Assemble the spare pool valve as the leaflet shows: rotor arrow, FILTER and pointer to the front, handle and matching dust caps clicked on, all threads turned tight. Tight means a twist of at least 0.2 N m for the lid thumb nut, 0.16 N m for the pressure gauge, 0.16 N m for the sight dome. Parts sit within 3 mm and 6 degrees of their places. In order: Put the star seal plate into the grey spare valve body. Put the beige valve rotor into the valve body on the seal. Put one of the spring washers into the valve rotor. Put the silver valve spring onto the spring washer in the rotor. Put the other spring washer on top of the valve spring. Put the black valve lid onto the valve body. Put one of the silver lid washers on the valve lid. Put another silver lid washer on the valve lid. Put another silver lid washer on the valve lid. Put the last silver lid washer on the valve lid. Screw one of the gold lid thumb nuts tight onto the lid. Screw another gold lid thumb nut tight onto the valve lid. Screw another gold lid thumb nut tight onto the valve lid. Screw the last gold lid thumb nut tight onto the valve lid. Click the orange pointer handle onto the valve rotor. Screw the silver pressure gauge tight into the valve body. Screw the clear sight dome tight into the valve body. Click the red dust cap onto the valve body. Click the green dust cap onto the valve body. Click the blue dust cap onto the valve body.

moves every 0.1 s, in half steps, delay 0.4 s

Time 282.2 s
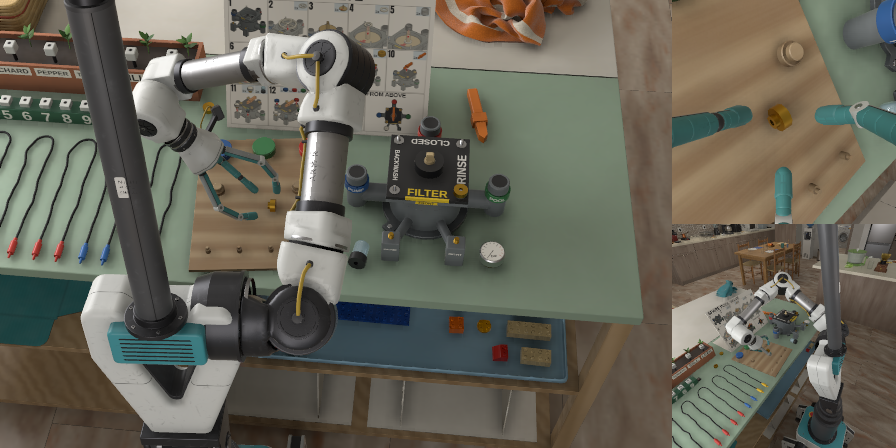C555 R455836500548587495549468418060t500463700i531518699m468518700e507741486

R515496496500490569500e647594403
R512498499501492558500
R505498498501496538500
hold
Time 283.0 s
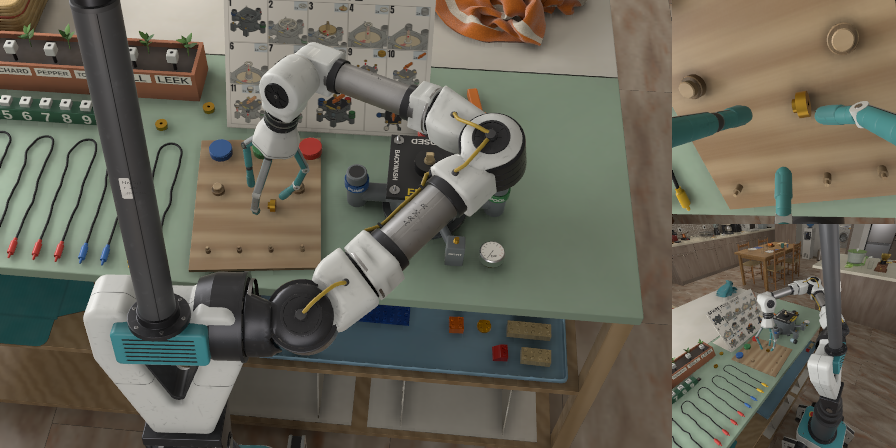C555 R457834499473596494565514426060t500463700i531518699m468518700e554763461

R498510499
R498522499500498500500
R499528497
R496526498
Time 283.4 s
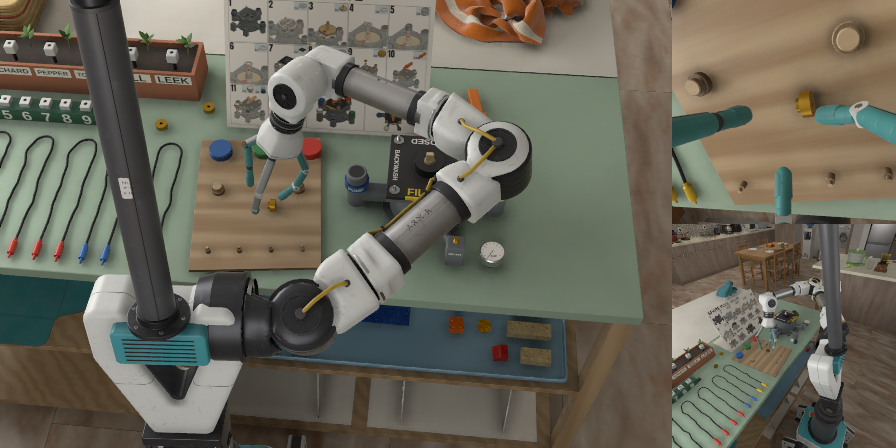C555 R456834499472596494565514426060t500463700i531518699m468518700e554763461

R492516498
R487506498
R482500500
R480498499
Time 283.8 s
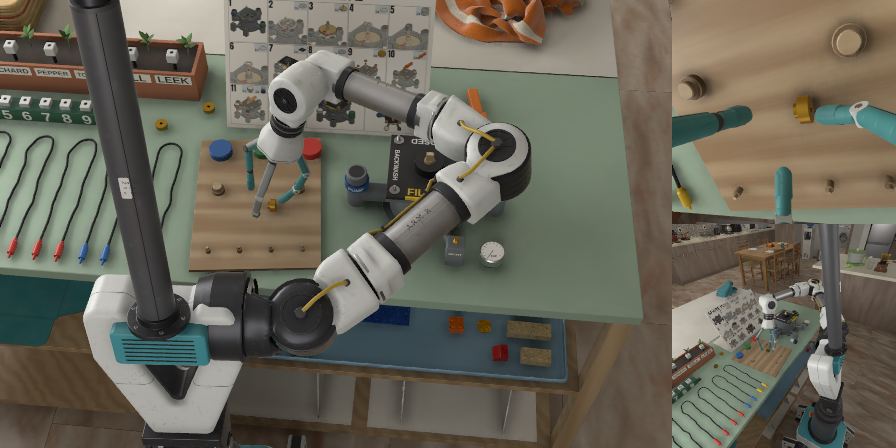C555 R456838499472596494566514426060t500463700i531518699m468518700e555765461

R480498499
R480498499
R480498499
R480498499
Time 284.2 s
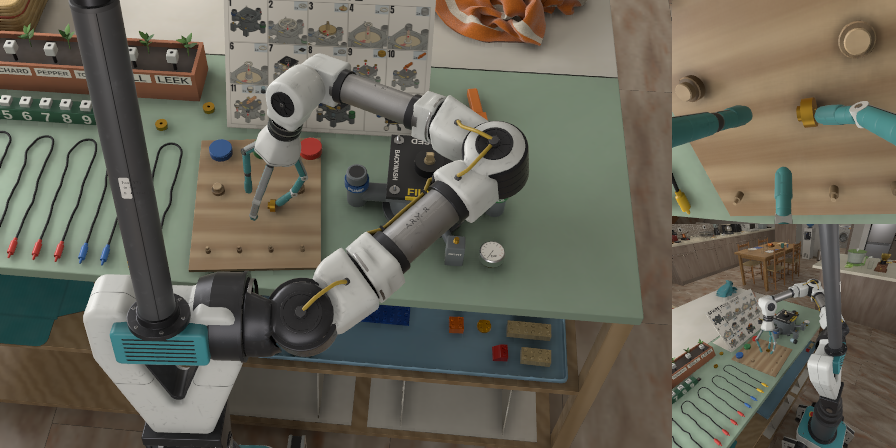C555 R454839499472596493566514426060t500463700i531518699m468518700e553765463

R480498499
R482498500
R480498499
R480498499
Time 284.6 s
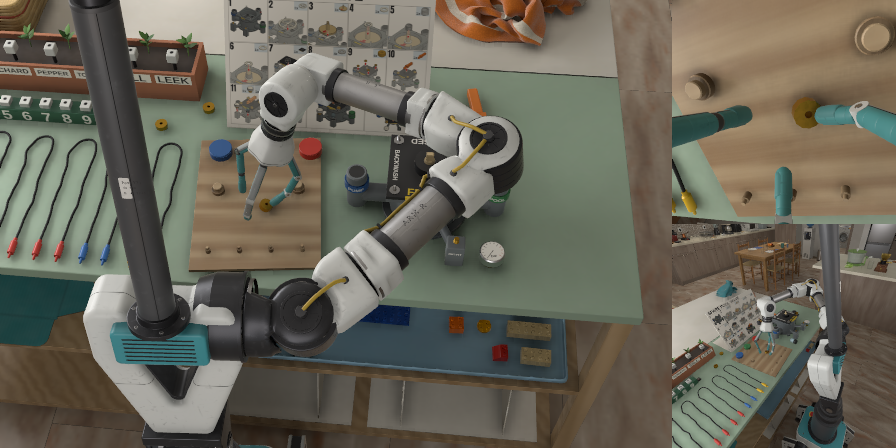C555 R451839499472596494566514426060t500463700i531518699m468518700e551764465

R480498499e491496509
R483496498e492496507
R489492499e497492501
R496484498
